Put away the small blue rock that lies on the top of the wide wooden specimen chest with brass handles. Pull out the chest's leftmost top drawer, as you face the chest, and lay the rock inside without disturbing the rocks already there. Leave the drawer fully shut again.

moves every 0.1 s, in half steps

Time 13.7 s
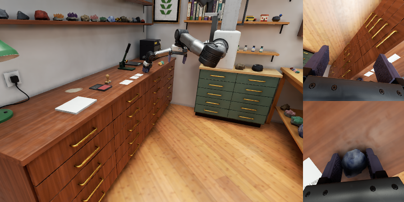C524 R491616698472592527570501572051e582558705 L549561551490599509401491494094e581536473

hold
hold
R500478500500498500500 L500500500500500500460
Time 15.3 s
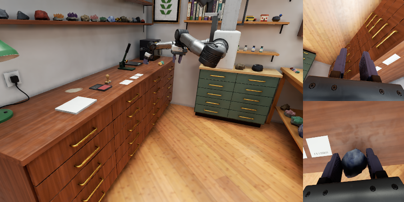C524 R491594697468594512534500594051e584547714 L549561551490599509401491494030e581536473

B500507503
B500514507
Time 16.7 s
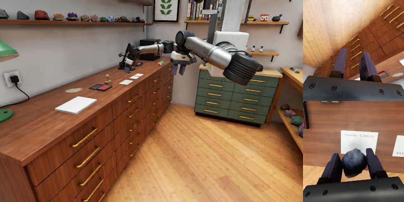C524 R451594600466594505513500599051e539547635 L539561469489599507404491473030e588536400

B516570534
B518569533
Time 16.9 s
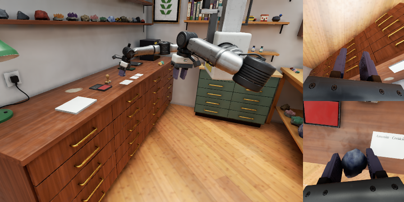C524 R443594576466594503508500600051e529547616 L538561450488599506406491468030e590536383

B518567532
B519564531
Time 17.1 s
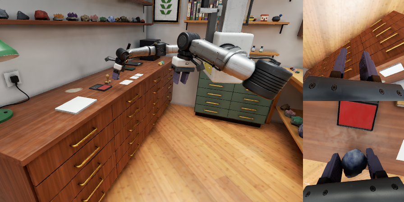C524 R435594553466594502503500600051e519547597 L536561432488599506407491464030e592536368

B520560530
B520556528
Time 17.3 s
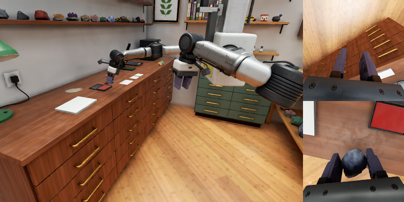C524 R429594531466594500499500600051e511547580 L535561415488599505409491459030e593536354

B519551526
B518546523
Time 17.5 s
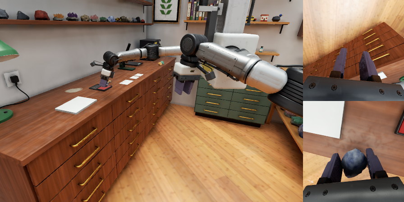C524 R424594513466594499495500600051e503547565 L534561401488599504411491456030e595536342

B517539520
B515532517
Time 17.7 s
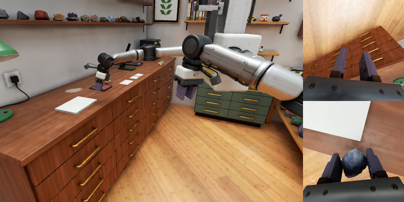C524 R420594498466594497492500600051e498547552 L534561389488599504412491453030e596536333

B512527514
B509520511
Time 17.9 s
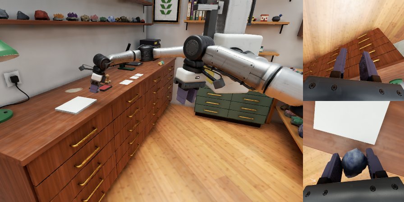C524 R417594488466594497489500599051e494547544 L533561382487599504413491451030e597536327

B506513507
B503506504
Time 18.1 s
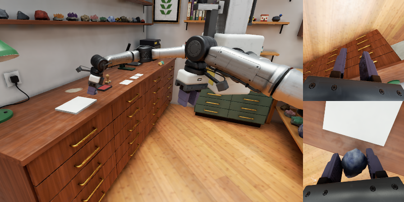C524 R416594482466594496488500599051e492547539 L534561378487599503414491450030e598536323

hold
hold
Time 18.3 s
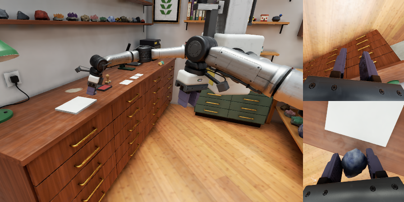C524 R416594482466594496488500599051e492547539 L533561377487599504414491450030e598536323

hold
hold
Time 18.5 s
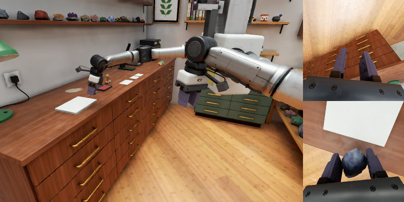C524 R416594482466594496488500599051e492547539 L534561378488599504414491450030e598536323

hold
hold
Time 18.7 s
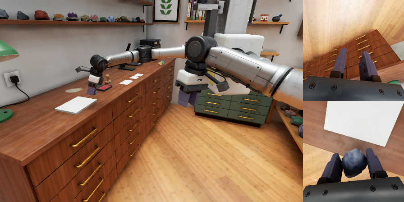C524 R416594482466594496488500599051e492547539 L534561378488599504414491450030e598536323

hold
hold
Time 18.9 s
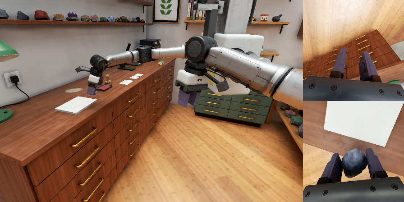C524 R416594482466594496488500599051e492547539 L534561378488599504414491450030e598536323

hold
L497500499
L494502496503500501500
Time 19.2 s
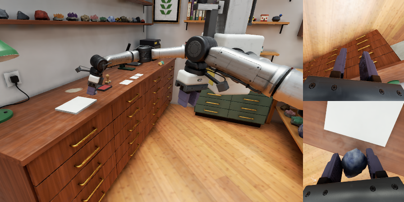C524 R416594482466594496488500599051e492547539 L533561378488599504414491450030e598536323

L487504491505498506500
L477506484509496509500
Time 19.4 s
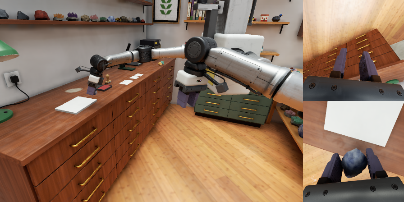C524 R416594482466594496488500599051e492547539 L532562377486599505414490449030e599538323

L469510475512494512500
L461514467515494513500e514554502
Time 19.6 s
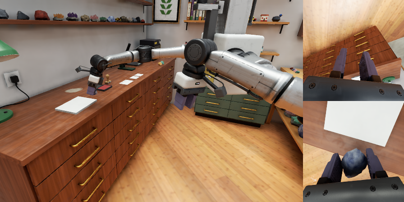C524 R416594482466594496488500599051e492547539 L529563374481598509416489447030e600541323

L454522462516494517500e510566507
L447528456516494521500e511572510
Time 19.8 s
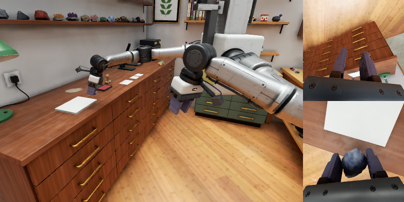C524 R416594482466594496488500599051e492547539 L524565370475596515418488445030e601548324

L442538450516492521500e507580515
L436548446517492523500e503590521
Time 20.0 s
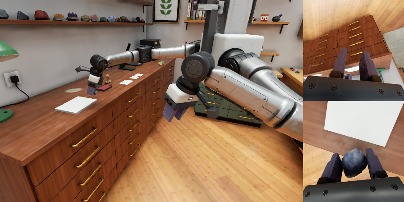C524 R416594482466594496488500599051e492547539 L518569365468593520420485441030e602556325

L430562448517494523500e495598527
L427574452515494524500e487602534
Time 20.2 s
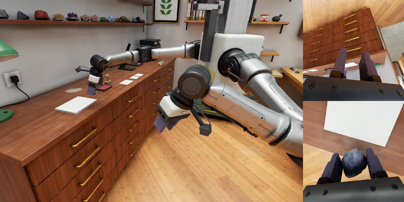C524 R416594482466594496488500599051e492547539 L511575359460588525423482439030e602567328

L421588462511496524500e475606542
L414602476508498523500e464608552
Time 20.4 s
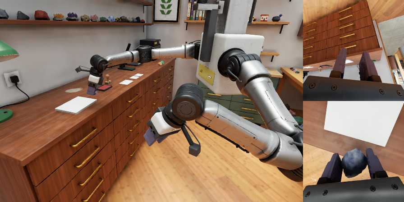C524 R416594482466594496488500599051e492547539 L502584354452583529426479437030e599578332

L408612496507500521500e451606562
L403618518504504518500e441600569
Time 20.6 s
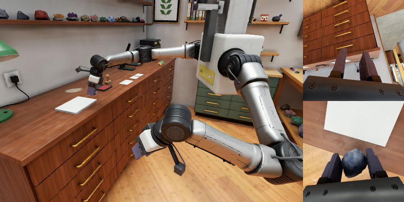C524 R416594482466594496488500599051e492547539 L493596353446578531427475436030e594589338

L398620540498508519500e429590576
L393616560490512518500e421580582
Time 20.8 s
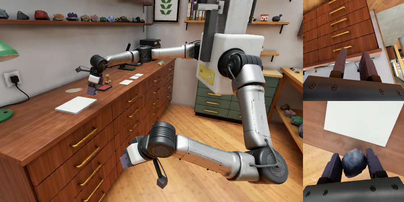C524 R416594482466594496488500599051e492547539 L482609357442575533427471438030e586599346

L389608579485516516500e412566587
L387598598478522514500e406552592
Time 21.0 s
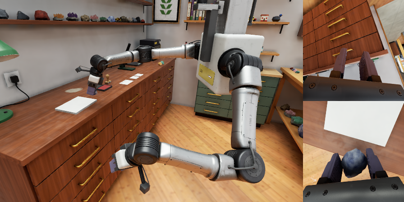C524 R416594482466594496488500599051e492547539 L470621365440573533425464444030e577606355

L387584613472526515500e405540594
L393566626470528516500e406526593
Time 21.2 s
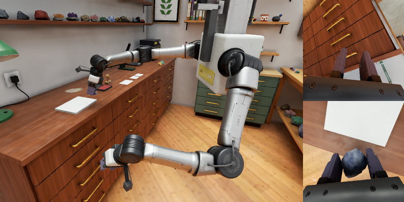C524 R416594482466594496488500599051e492547539 L458630377439573531423455456030e566610365

L401550635470530516500e410514592
L412532639468532517500e416504591
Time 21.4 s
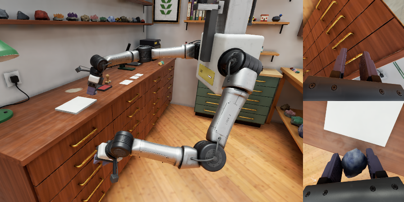C524 R416594482466594496488500599051e492547539 L447636391439573530421446470030e557612375

L422518637466532518500e423496586
L431506628468532517500e432490577
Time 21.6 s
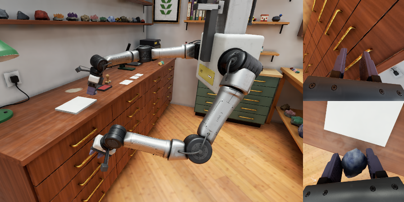C524 R416594482466594496488500599051e492547539 L438638406438573529422438487030e548611384

L441498617470530516500e439486570
L453492605472526515500e450484563
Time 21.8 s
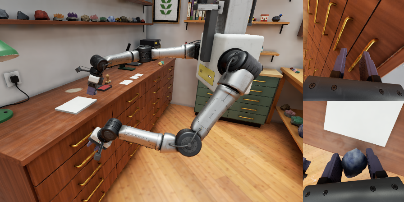C524 R416594482466594496488500599051e492547539 L432638419437572528425433503030e541610392

L464488589475522513500e461482553
L473488570481518511500e468484541
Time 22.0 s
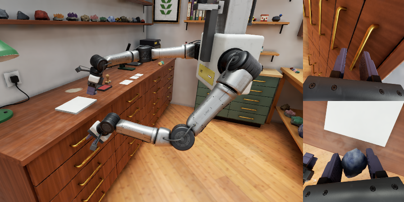C524 R416594482466594496488500599051e492547539 L427637429435572526430431516030e537608398

L481490550486514508500e478488530
L488494532492508506500e487494519
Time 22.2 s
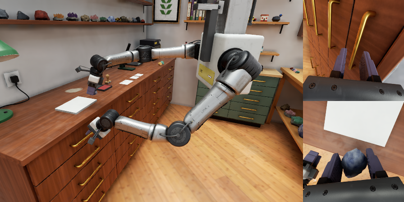C524 R416594482466594496488500599051e492547539 L425636435435571526433430524030e534607401

L495496513496504502500
L499500503
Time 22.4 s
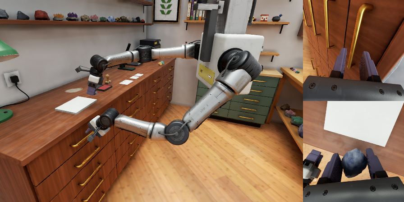C524 R416594482466594496488500599051e492547539 L425635437434571526434429526030e533606402

L499500498500500500500
L500500500
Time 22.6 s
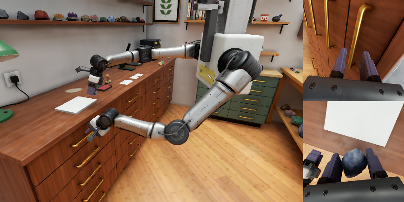C524 R416594482466594496488500599051e492547539 L425635437434571526434429526030e533606402

hold
L493508503
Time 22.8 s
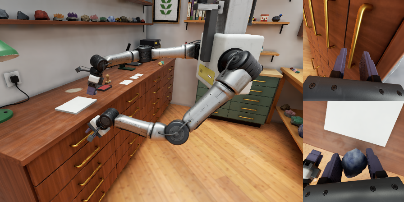C524 R416594482466594496488500599051e492547539 L425635437434571526434429526030e533606402

L479522507
L466530513
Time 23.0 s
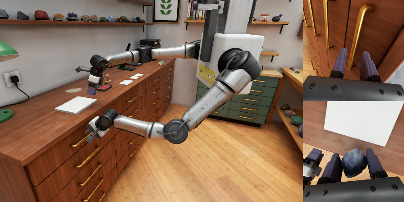C524 R416594482466594496488500599051e492547539 L423638437434571526434429526030e532605404

L461536516
L465536514
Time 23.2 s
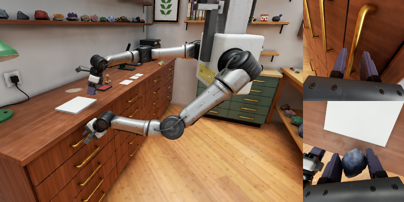C524 R416594482466594496488500599051e492547539 L418642439434571526434429526030e528602408

L474530510500500500470
L484520508
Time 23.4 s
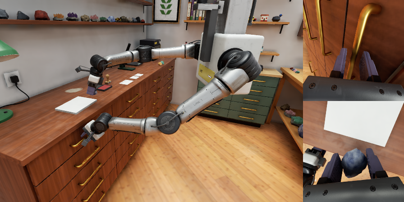C524 R416594482466594496488500599051e492547539 L415645440434571526434429526030e524598411

L491510504
L495504503
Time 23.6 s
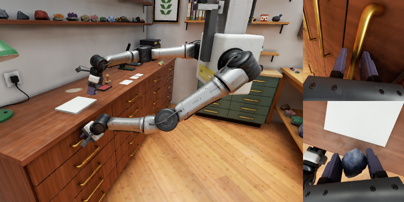C524 R416594482466594496488500599051e492547539 L414646441434571526434429526029e523596413

hold
hold
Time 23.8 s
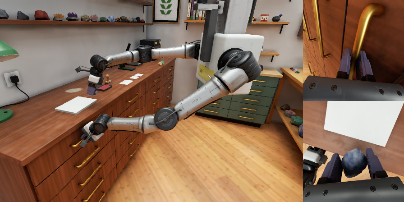C524 R416594482466594496488500599051e492547539 L414646441434571526434429526012e523596413

hold
hold
hold
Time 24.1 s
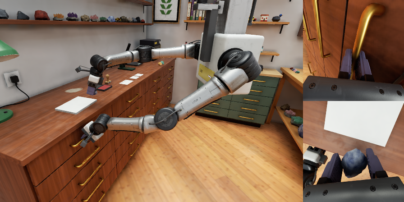C524 R416594482466594496488500599051e492547539 L414646441434571526434429526012e523596413

L515502493
L531504486
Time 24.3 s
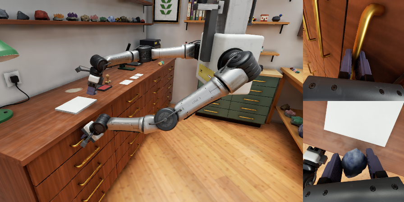C524 R415594482466594496488500599051e492547539 L414646441434571526434429525012e523597413

L559506475
L583506466e576570445
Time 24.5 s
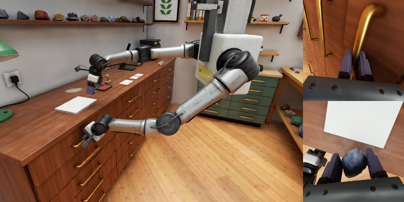C524 R414593483466594496488499599051e492547539 L417646440434570526434429525012e528602408

L601506460e588570442
L604506459e592560438
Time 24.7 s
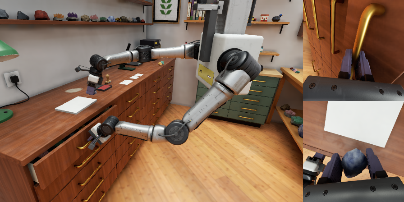C524 R415594482466594496488500599051e492547539 L427646436434570526434429525012e537610403

L602506458e591550439
L602506458e590542441
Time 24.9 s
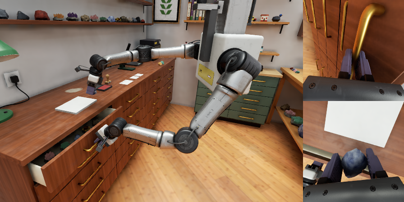C524 R415594482466594496488500599051e492547539 L436646432434570526435429525012e546615397

L605506456e591534443
R510502498 L608506457
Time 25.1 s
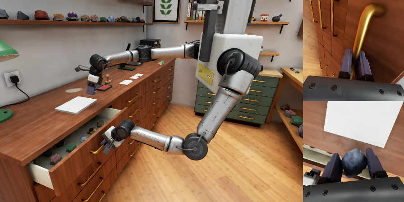C524 R415594482466594496488500599051e492547539 L446646429433570526435429525012e555619392

R524504500500498500500 L608506457
R539504504499496503500 L605506456
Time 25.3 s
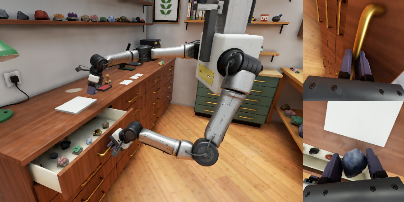C524 R416594482466594496487499599051e492547541 L456646425433570526435429525012e565621386

R559504508499494503500 L607508455
R577504511499492503500 L607508455
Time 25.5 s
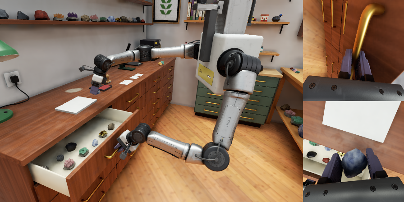C524 R421594484464593495485499599051e493547547 L465646421433570526435428525012e574621381

R592504513499490503500 L609508454e595496452
R597504515499490503500 L607508455
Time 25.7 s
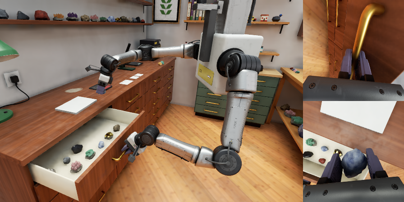C524 R430594485463592494482499598051e494547556 L475646417433570526435428525012e583621376

R592504513499490503500 L596508460
R581504509499492503500 L583508466
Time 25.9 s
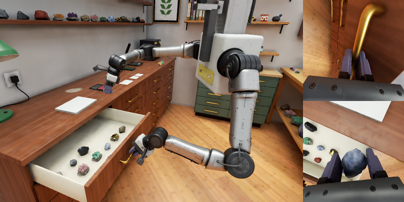C524 R440594487461592492478499598051e496548563 L484646414433570526435428525012e592620372

R562504507498494501500 L564508473
R544502504498496501500 L548506480
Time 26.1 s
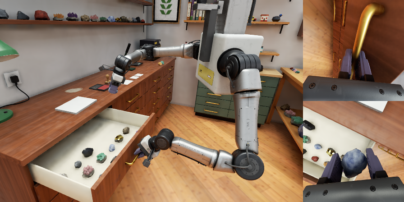C524 R446594488461591491476500597051e498548567 L489646411433569526435428525012e597618369

R522502501 L525504488
R510502498 L511502495
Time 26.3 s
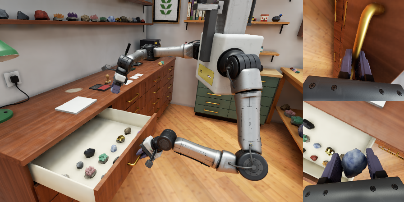C524 R449594489460591490475500597051e499548569 L491646411433570526435428525012e599618368

hold
hold
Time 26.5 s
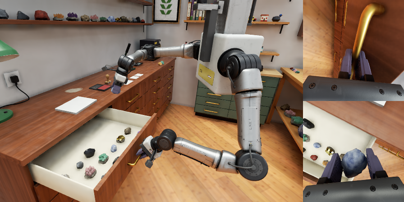C524 R449594489460591490475500597051e499548569 L491646411433570526435429525012e598618368

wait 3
R504500498
hold
R504500498
hold
hold
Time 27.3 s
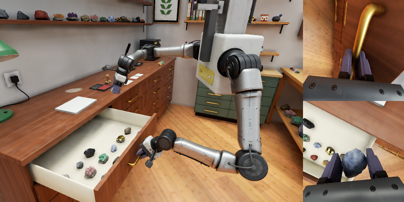C524 R449594489460591490475500597051e499548569 L491646411433570526435429525012e598618368

R502512490500494500500
R498522481500486500500
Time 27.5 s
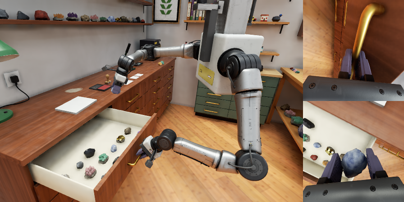C524 R449595488461591489474500596051e498549568 L491646411434570526435429525012e598618368

R496536471502478499500
R492546464501470497500
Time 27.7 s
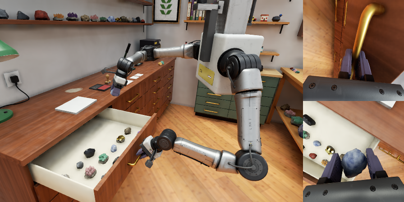C524 R448598485462591487466499594051e498551566 L491646411434570526435429525012e598618368

R492554458499466498500
R492556458500466500500
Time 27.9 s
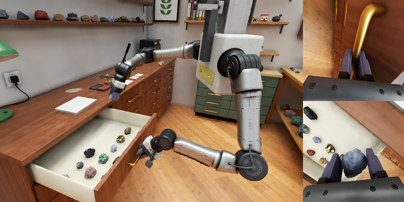C524 R447604481465592482454500589051e497554563 L491646411434570526435429525012e598618368

R493558457500464500500
R493556455500464500500
